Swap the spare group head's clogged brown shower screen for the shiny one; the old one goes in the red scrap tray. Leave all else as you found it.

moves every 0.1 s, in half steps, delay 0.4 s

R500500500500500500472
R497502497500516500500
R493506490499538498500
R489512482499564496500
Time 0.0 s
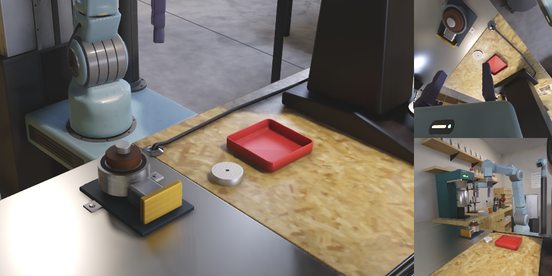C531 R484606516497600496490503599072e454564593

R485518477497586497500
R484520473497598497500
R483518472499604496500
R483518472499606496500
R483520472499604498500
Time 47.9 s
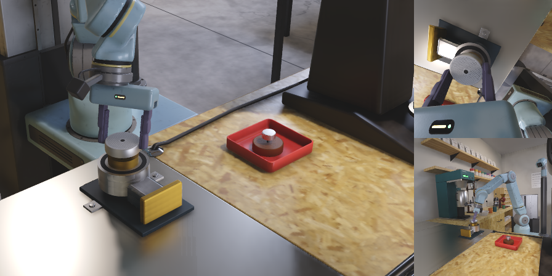C531 R464648491493594467403500522057e446567580

R500510500
R500510500
R500512500
R500512500
R500508500
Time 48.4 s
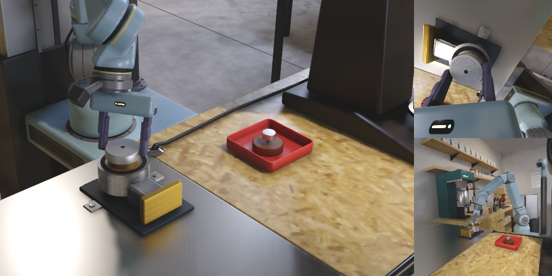C531 R464652491493594467403500522057e446567578

R500500500
hold
hold
hold
hold
hold
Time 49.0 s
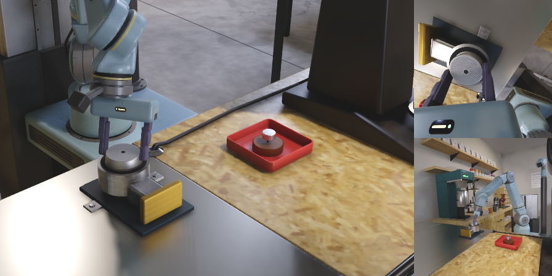C531 R464654491493594467403500522057e447567577

R500500500500500500512
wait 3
R498500501
R496496501
R492490502
R497478503
R503468503
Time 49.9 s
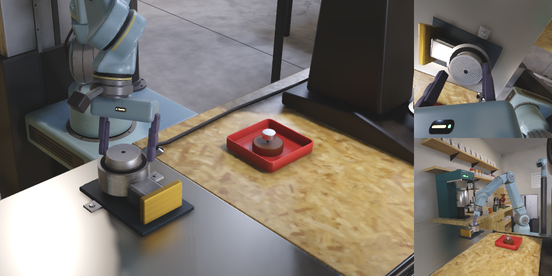C531 R464654491493594467403500522069e446567577

R525464514504496501500
R551468525509490502500
R575484535511486503500
R585498540513486502475
R588508543515484502500
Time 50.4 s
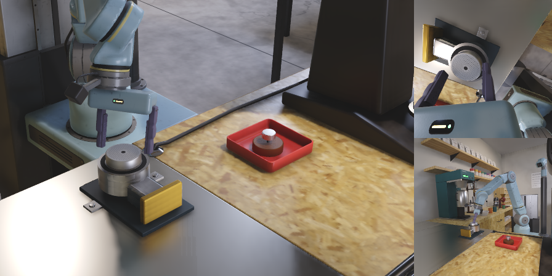C531 R464648492493594467402500522069e447566581

R592512544515482502500
R589514543515484500500
R589514543515484500500
R589514543515484500500
R592514544514484498500
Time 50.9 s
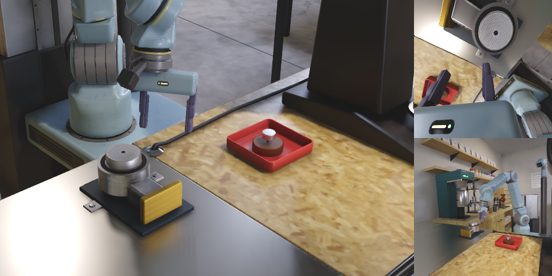C531 R486646503495597478400496508052e452567580

R590514545514482498500
R589512541512482499500
R582514539512484499500
R568516534510488497500
R548516523508492498500
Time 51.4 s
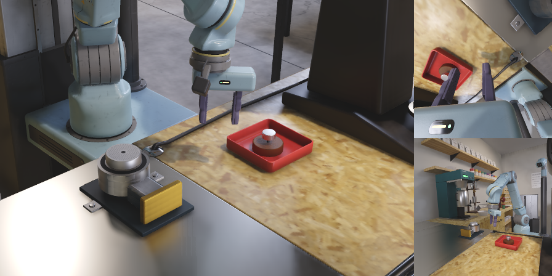C531 R510650515497599490400496492044e459570573

R532516516506494498500
R514512506
R505504503
hold
hold
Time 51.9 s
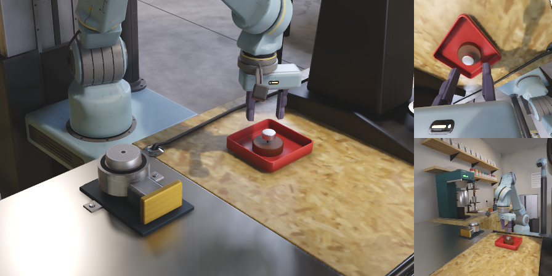C531 R529654524499600499402499479044e467574567

R500514500500500500497
R502528501500500500492
R504534501
R504532501
R506524500
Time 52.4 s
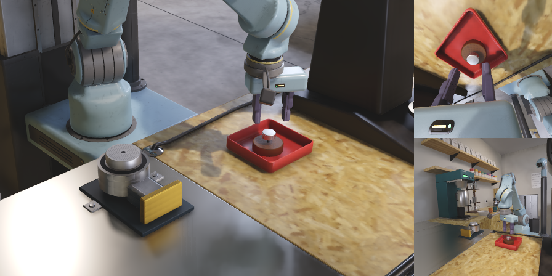C531 R530655524500600500402500479044e467574567

R507516502499500498494
R505510503
R504504501
hold
hold
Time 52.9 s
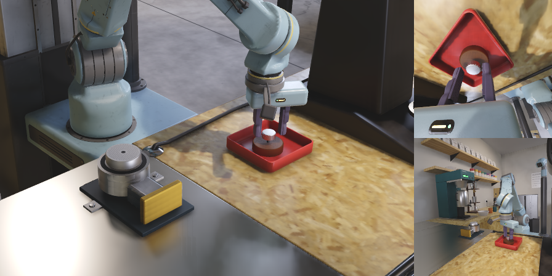C531 R531663525500600500402500479034e469576564

R500498500500500500486
hold
hold
hold
hold
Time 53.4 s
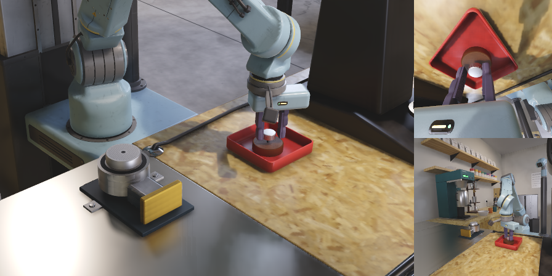C531 R532664525500600500402500479028e470577563

R500500500500500500490
hold
hold
R500482500
R498464499
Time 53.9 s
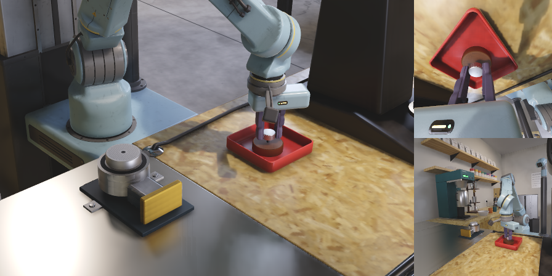C531 R532664525500600500402500479023e470577563

R478450490500506500500
R456448477501516502500
R434454465500524500500
R421466458500528500500
R411474453500530500500
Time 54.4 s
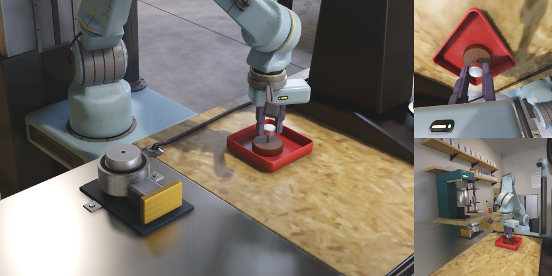C531 R532659524500600500402500479023e468575566

R414480454500532500500
R411480453501532502500
R409480452501532502500
R411480453500532500500
R414478454500532500500
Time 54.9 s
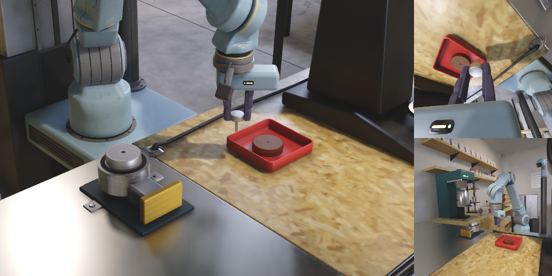C531 R512649514500600500400500503023e458571571

R411478453500532500500
R411482453500530500500
R422488460500526500500
R436492465499524502500
R453502476501518502500
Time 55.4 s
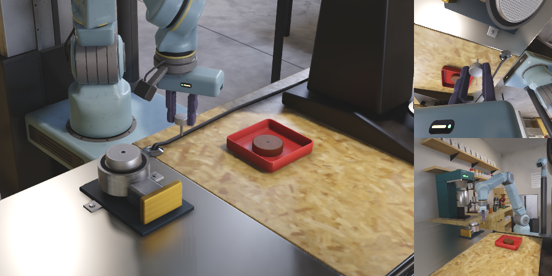C531 R487643501500600500406500534023e451570571

R473510485500510500500
R488508493
R498502499
hold
hold
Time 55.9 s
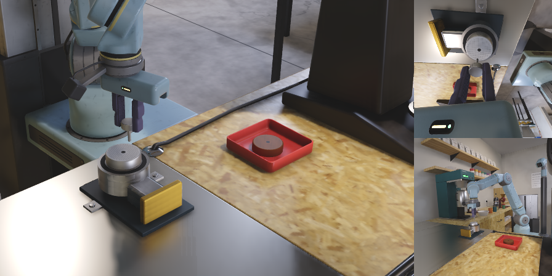C531 R470641492500600501415499553023e447571568

R500502500
R500506500501500502500
R499510498502500501500
R499510498
R500510500
R501510502
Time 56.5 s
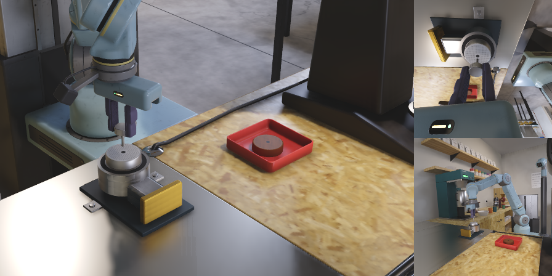C531 R469642491499600500416499554023e447571567

R500510500
R500510500
R500512500
R500512500
R500512500
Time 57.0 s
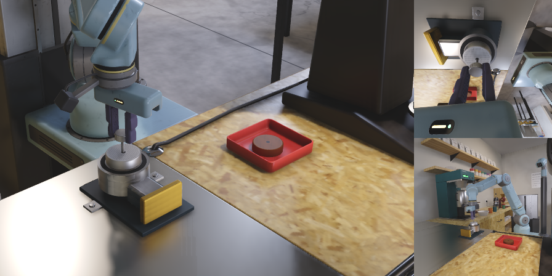C531 R469645491499600501416499553023e447572566

R500510500
R500510500
R500510500
R500508500
R500500500
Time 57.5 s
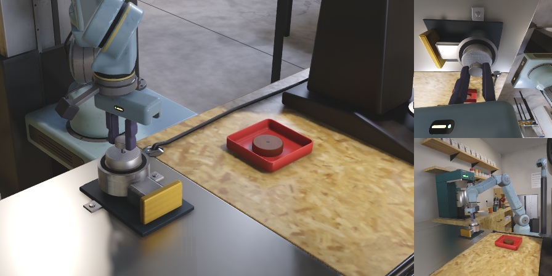C531 R469649491499600501416499554023e447572565

hold
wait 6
R500502500500508500500
R503502503500544500500
R504502507501582502500
R506502507501600502500
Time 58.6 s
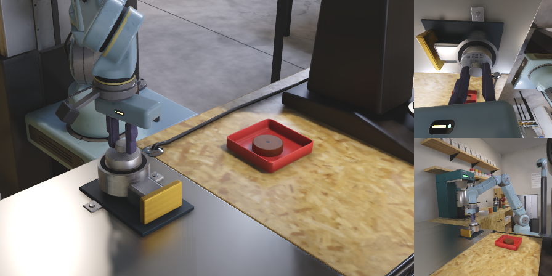C531 R469650491499600501416499553023e447573565

R508502506500604500500
R509502504499602502500
R511502501501602502500
R511502501500602500500
R510502499500602500500
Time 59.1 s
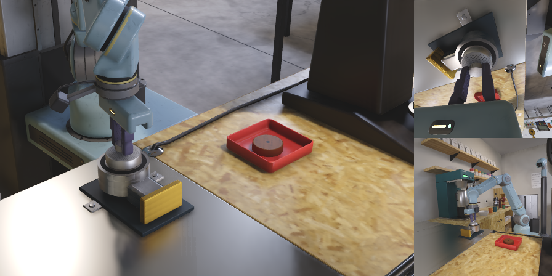C531 R470650492500600502461499592023e450572566

R510502497500604500500
R509502495500604500500
R508502493501602502500
R506502492501604502500
R505502490498604501500
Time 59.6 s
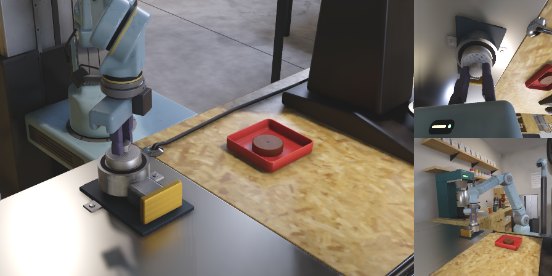C531 R473650493501600501546499589023e454572567

R504502491498606501500
R501502489500608500500
R499502490500608500500
R497502490500608500500
R495502491500606500500
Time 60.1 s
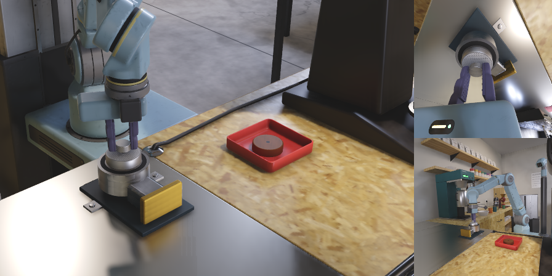C531 R474650490501600500599499511023e460573567

R493502492500612500500
R492502494500612500500
R490502495500614500500
R491502496500614500500
R489502499500612500500
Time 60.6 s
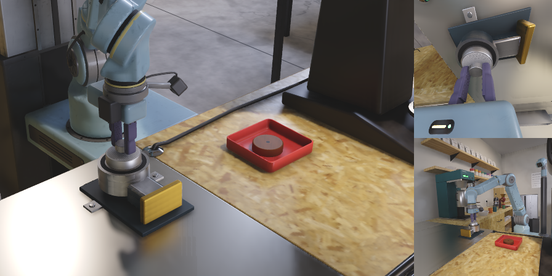C531 R474650488500600499562499421023e466574566

R490502501500610500500
R490502503500608500500
R493502504498602501511
R496502501499564502500
R498502501500524500500
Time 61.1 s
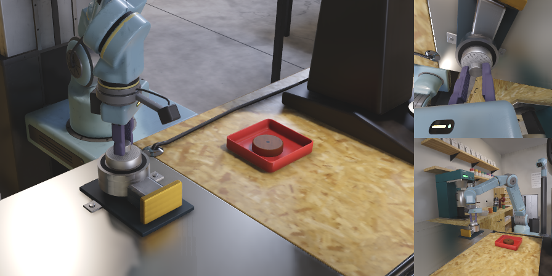C531 R470650487499600499451499413023e475577566

hold
R500500500500494500500
R501500496500460500500
R502498491502420499500
R503498489502398499500
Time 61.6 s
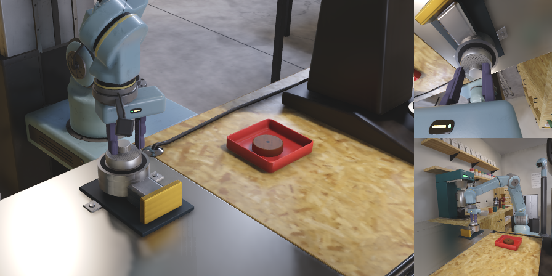C531 R469650488499600500410499456034e479578566

R509500489502388499500
R513500494501388498500
R516498497501388498500
R515500502502386499500
R516502504500386500500
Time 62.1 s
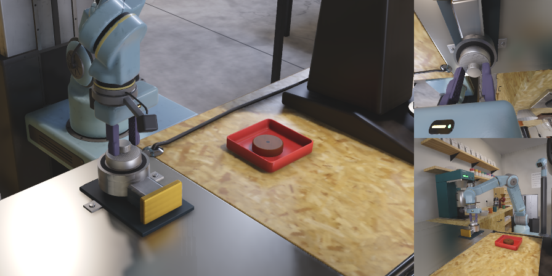C531 R470650486499600500452499412034e473577565

R512500507500390500500
R512498511500390500500
R510500514502388499500
R506500515502386499500
R504500513500386500500
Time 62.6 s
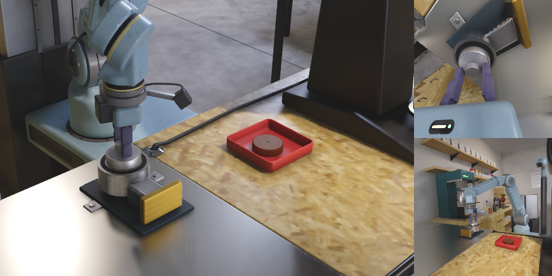C531 R473650486500600500545500411034e467576564

R500500515500390500500
R498500515500394500500
R494500514500396500500
R491500513500398500500
R490500509502398499500
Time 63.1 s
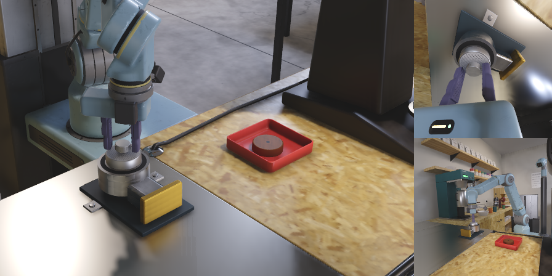C531 R476650490500600500600500496034e461573566

R488500508502396499500
R487500506500398500500
R487500504500400500500
R485500500500400500500
R485500498502400499500
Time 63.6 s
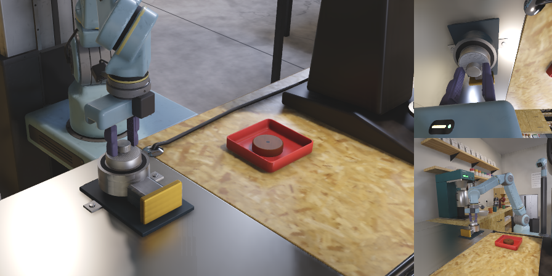C531 R473650493500600500550500587034e454572568

R486500496502400499500
R490500493499400498500
R489500491499402498500
R492500494500436500500
R499500496500478500500
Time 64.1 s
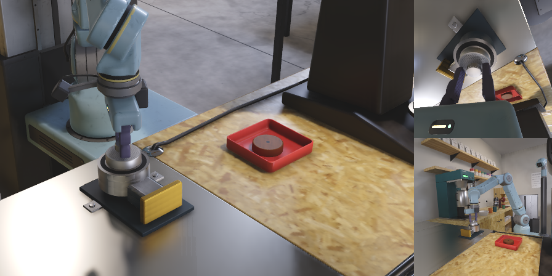C531 R470650494499600500458499591034e449571567

R502500499
hold
R500500500500500500495
R503500497
R507500496502500499484
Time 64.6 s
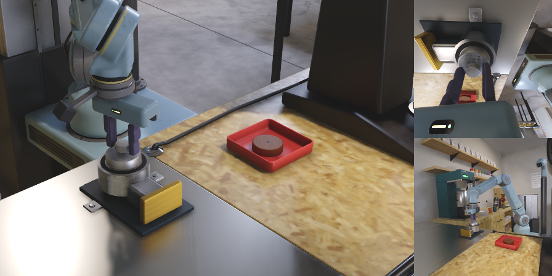C531 R468650492500600500416500554034e447572566

hold
R502500499
hold
R500500500500506500500
R503500503498540501490
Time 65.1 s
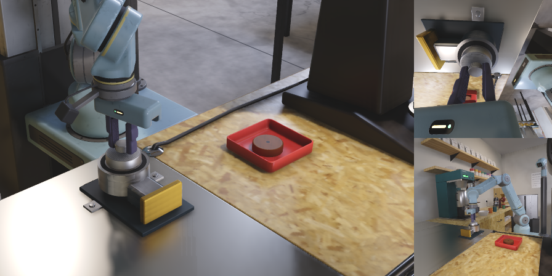C531 R469650491500600500416500554024e447572565

R506500505499578502500
R508500506500598500500
R509502504500602500500
R511502501500604500500
R510502499500604500500
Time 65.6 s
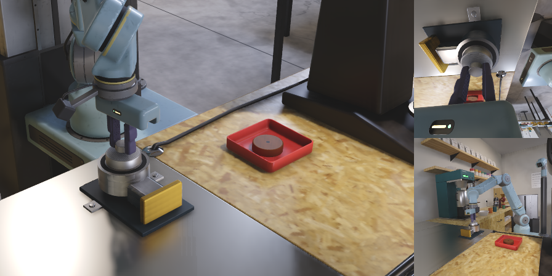C531 R469650492500600500435500576023e449572566

R510502497501604502500
R509502495499602502500
R508502493498602501500
R508502491498602501500
R505502490498600501500
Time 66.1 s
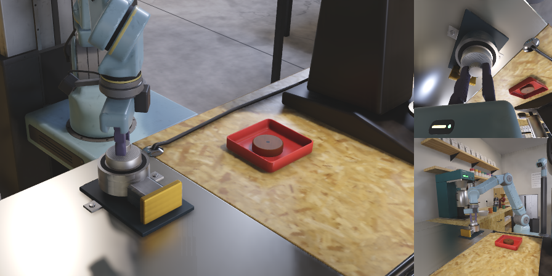C531 R472650493500600501527500596023e454572567

R503502489498602501500
R503502489501606502500
R500502487501606502500
R499502488499610502500
R495502489499608502500
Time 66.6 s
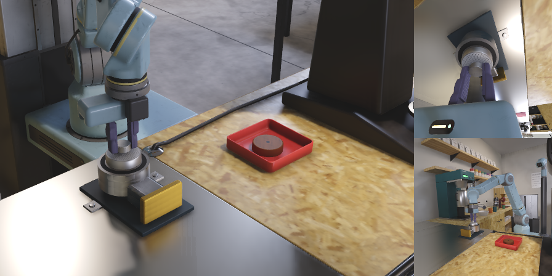C531 R474650491500600500595500532023e459573567

R493502490501610502500
R491502490501614502500
R490502493501612502500
R488502495501610502500
R487502498501614502500
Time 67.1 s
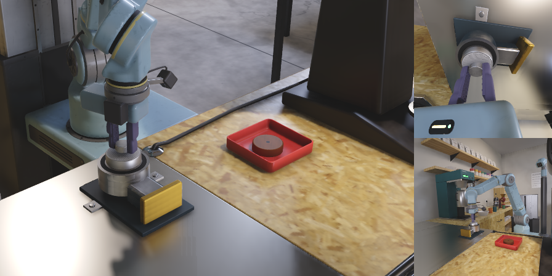C531 R474650488500600500577500436023e465574565

R487502500501614502500e519506501
R488502501501614502500
R488502503500612500500
R490502507500608500500
R492502507500600500511
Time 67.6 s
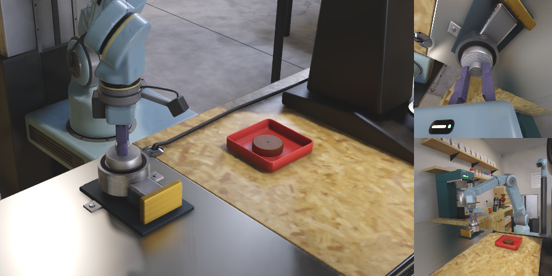C531 R471650487500600500481500402023e471576565

R495502506501566502500
R499500502
hold
R500500500498494501500
R500500494500460500500
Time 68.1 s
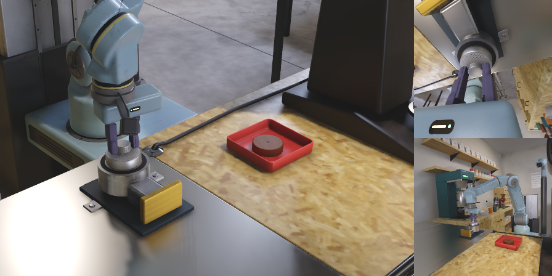C531 R469650488500600501411500454034e478578566

R501500489499420498500
R504500486499396498500
R510500491500390500500
R515500494502388499500
R515500496502388499500
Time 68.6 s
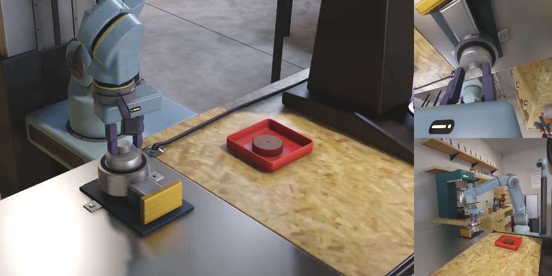C531 R469650487500600500428500431034e475577566

R516500499500386500500
R516500504500386500500
R513500509500386500500
R512500511502388499500
R510500514502388499500
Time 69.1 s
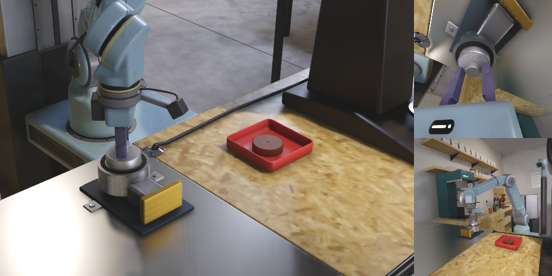C531 R472650486500600500524500403034e468576564

R506500513500386500500
R504500513500388500500
R501500516500390500500
R498500515500394500500
R494500514502394499500
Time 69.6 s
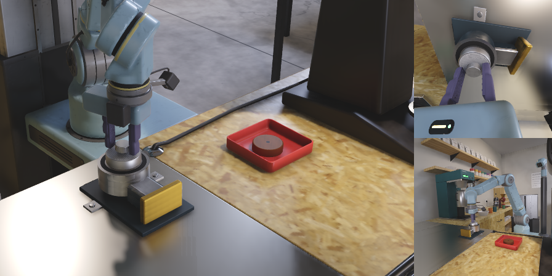C531 R475650489500600500597500474034e462574565

R491500513502398499500
R490500509500398500500
R488500508500398500500
R487500506502398499500
R487498504501398498500
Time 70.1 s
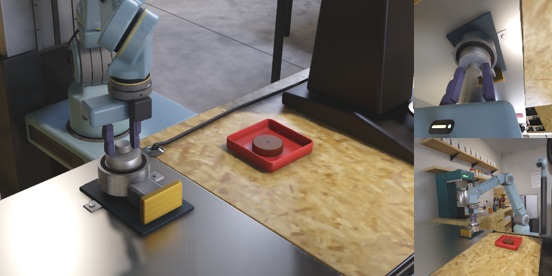C531 R474650493500600501573500569034e456572567

R485500500499396498500
R485500498500400500500
R486500496500400500500
R490500493500400500500
R489500491502404499500
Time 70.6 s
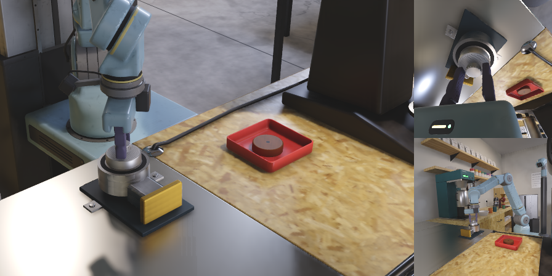C531 R471650494500600500495500600034e452571568

R494500493502436499500
R497500497
hold
hold
R503500497500500500495
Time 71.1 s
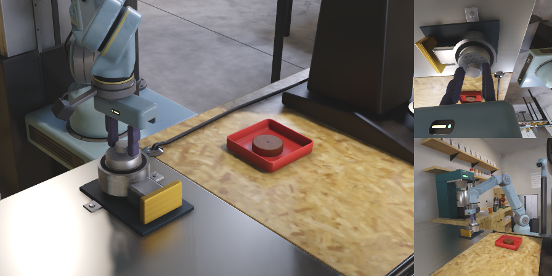C531 R468650492500600501416499555034e447572566

R509500495500500500482
R507500496
hold
hold
R500500500500506500500
R503500503498542501500
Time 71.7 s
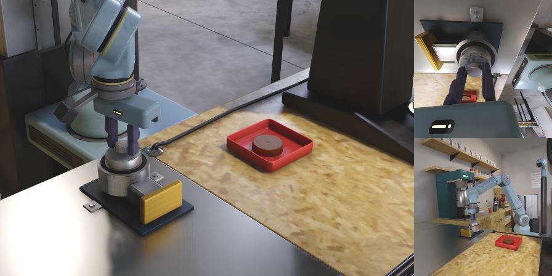C531 R469650491500600500416500554025e447572565

R506500505498582501490
R508500506500600500500
R509500504500604500500
R511500501498602501500
R510500499498602501500
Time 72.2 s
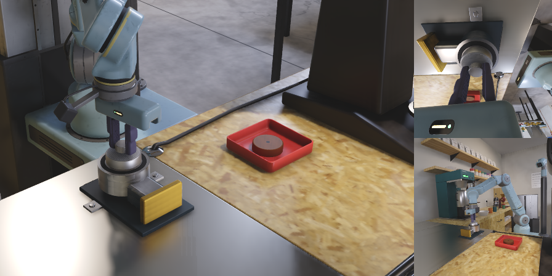C531 R469650492499600500429500571023e449572566

R510500497498602501500
R509500495498602501500
R508500493498602501500
R508500491498604501500
R505500490499604502500
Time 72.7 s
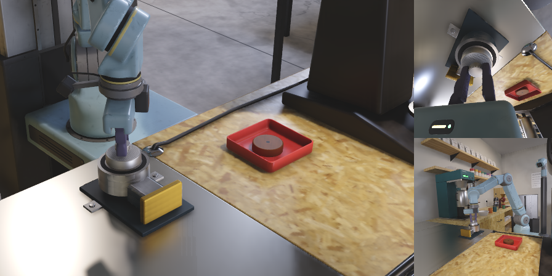C531 R472650493500600501519499598023e454572567

R503500489499604502500
R502500487499606502500
R500500487499606502500
R496500487499606502500
R494500487499608502500
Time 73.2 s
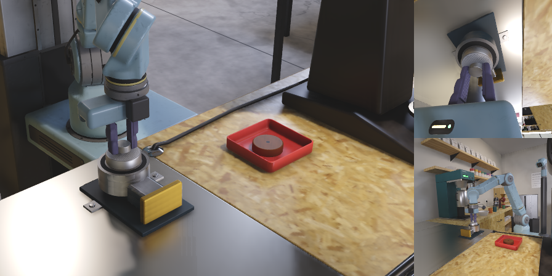C531 R474650491501600501592499539023e459573567

R492500488501612502500
R491500490501614502500
R490500493501612502500
R488500495501614502500
R487500498501612502500
